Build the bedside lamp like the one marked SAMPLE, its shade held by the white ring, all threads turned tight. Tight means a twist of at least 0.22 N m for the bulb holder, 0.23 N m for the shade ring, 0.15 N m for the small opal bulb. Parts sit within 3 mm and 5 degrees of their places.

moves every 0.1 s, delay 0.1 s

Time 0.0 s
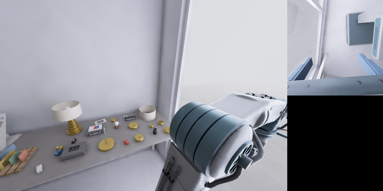C521 R607597322501600500419501442110e528532283 E465521

hold
R492503502499502500500
R479507504497506499500
R462512508495511498500
R448517511494515496500
R440520513493517496500
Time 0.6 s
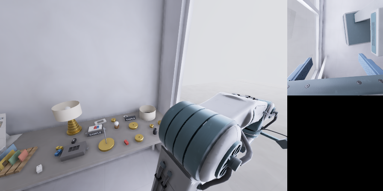C521 R597601324502600496413500451110e523531282 E465521

R437520513492517497500
R438520513491518498500
R438521513491518498500
R437521514492518498500
R436521513492518499500
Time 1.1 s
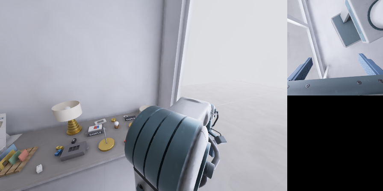C521 R565612330504598480402500480110e509531277 E465521

R436520514492518500500
R436520514492519501500
R436520514491519501500
R435521514491518502500
R434521515492518502500
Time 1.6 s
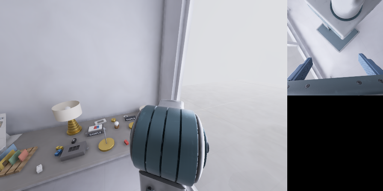C521 R532623337496594465401501513110e510531280 E465521

R434521515492519503500
R434520515493519504500
R434520516493518504500e521507537
R433521517493518504500e521510540
R433521517493519505500e518513543
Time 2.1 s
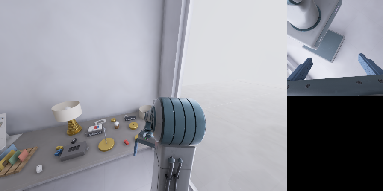C521 R495635344479587456411501545110e521534299 E465521

R433520517493519506500
R433520517494519507500
R435520518495519507500
R437519518495518507500
R447515515496515506500
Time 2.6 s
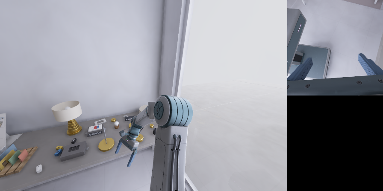C521 R464644351459579456427501569110e523540316 E465521

R462511512497511504500
R478506508499507503500
R491503505500504502500
hold
hold
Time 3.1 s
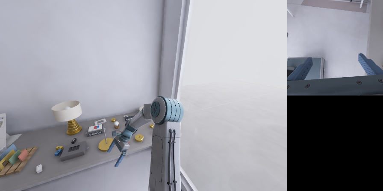C521 R450648354449575459438500578110e521546327 E465521

hold
hold
B500500499
B502500494
B505500484
B510500471
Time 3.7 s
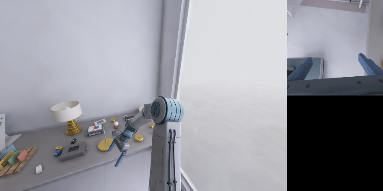C521 R450648355448575459438500578110e521546327 E465521

B513500459
B517499449
R501500501 B519499441
B522499433
B524498428
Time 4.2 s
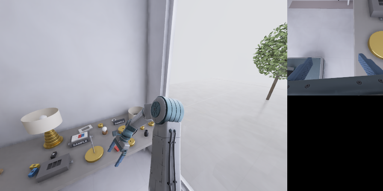C521 R451648355448575459438500578110e521546326 E465521

B526498421
B527498418
B528498417
B528498415
B528498416
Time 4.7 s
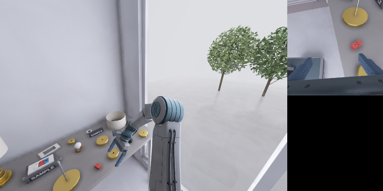C521 R451648355448575459438500578110e521546326 E465521

B527498419
B526498424
B524498429
B521498437
B518499446
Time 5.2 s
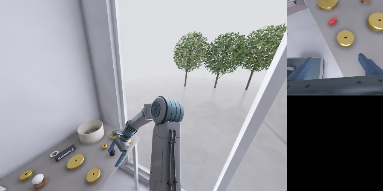C521 R451648355448575459438500578110e521546326 E465521

B515499456
B512499466
B508499476
B504499488
R499500499 B503499500
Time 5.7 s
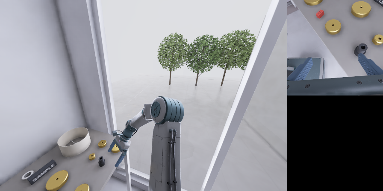C521 R451648355448575459438500578110e522546326 E465521

B506499514
B513500529
R499500500 B520500545
R498500499 B526501558
B531501568
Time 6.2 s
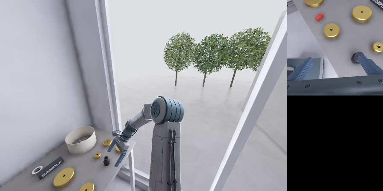C521 R450648354448575459438500578110e523546326 E465521

B534502577
R499500500500499500500 B537503583
B538503586
B538503584
B536503580
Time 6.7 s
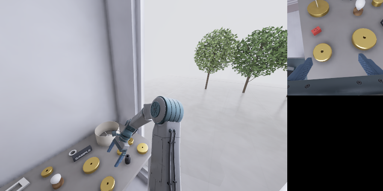C521 R450648354449575459437500578110e524546325 E465521

B534503575
B530502565
B525502552
R501500500 B519501539
B512501525
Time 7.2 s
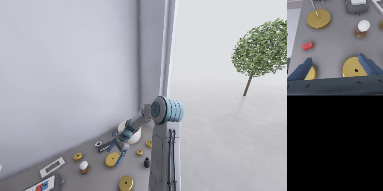C521 R450648354449575459437500578110e523546326 E465521

R501500501500501500500 B505501510
R502499501
R502499500
hold
hold
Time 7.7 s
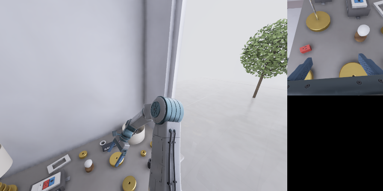C521 R450648355448575459438500578110e521546327 E465521

hold
B500500500 E501502
E511518
E529548
E550582
E565608
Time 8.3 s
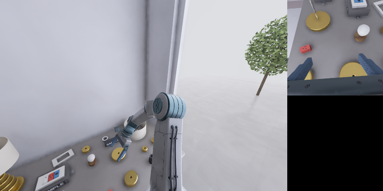C525 R455646356447575461441500580110e525544326 E467525

E571616
E564605
E546576
hold
hold
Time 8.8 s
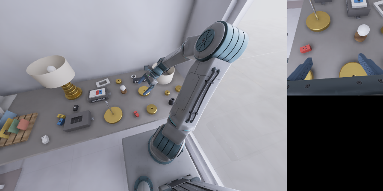C555 R498635369437575480469500595110e555533318 E485555

hold
hold
hold
hold
R501501501500501500500
R505504506500508501500
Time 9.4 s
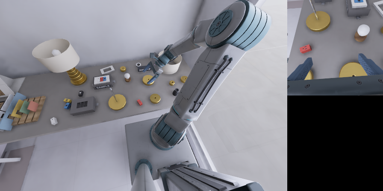C559 R504634370437575482473500596110e558532317 E488559

R511508513500517503500
R518512521500526505500
R522515526500531505500
R521515525500530505500
R517513521500525504500
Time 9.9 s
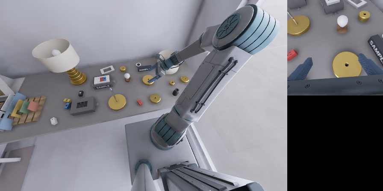C559 R511639379430571508511500599110e564533316 E488559

R511514514501516503500
R506515507501509501500
R502510502
hold
R500500500
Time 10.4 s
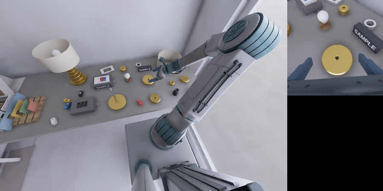C559 R515645384431568523531500595110e572538317 E488559

hold
R499501501
R495508503
R490517507
R486524508e513522522
R484526507e514525522
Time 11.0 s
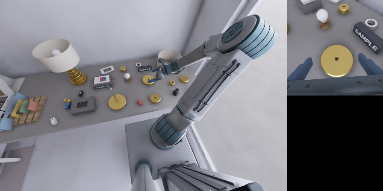C559 R513649386431568523531500595110e573540320 E488559

R488525504e513524519
R494522502
R498516501
R499511500
hold
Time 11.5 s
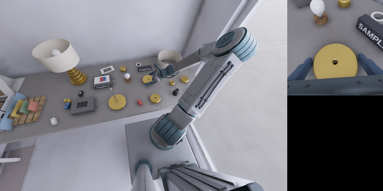C559 R508661388431568523531500595110e579552329 E488559

hold
R501500500
R501500500500500500460
R500500500500500500460
R500500500500500500490
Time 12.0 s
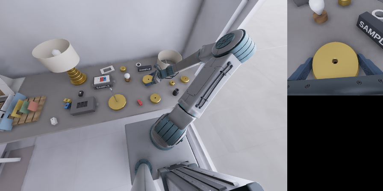C559 R508662388431568523531500595103e580552330 E488559

R500500500500500500490
R500500500500500500490
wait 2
R500487500
R499473499500499500500
R492461495500496500500
R485456490500492500500
